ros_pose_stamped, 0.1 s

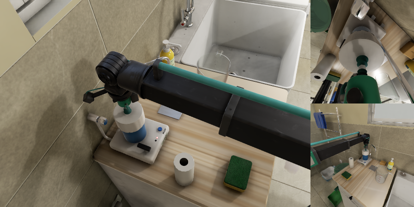R 495 -750 164, 0 -1 -100, -12 -99 1, 0. Camera 581 -311 770, -23 -55 -80, -86 51 -10
pose: {position: {x: 0.4951, y: -0.7499, z: 0.1637}, orientation: {x: 0.998, y: -0.062, z: 0.001, w: 0.003}}
gripper: {position: 0.0000}

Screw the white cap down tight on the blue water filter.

pose: {position: {x: 0.4952, y: -0.7489, z: 0.1517}, orientation: {x: 0.989, y: -0.149, z: 0.001, w: 0.003}}
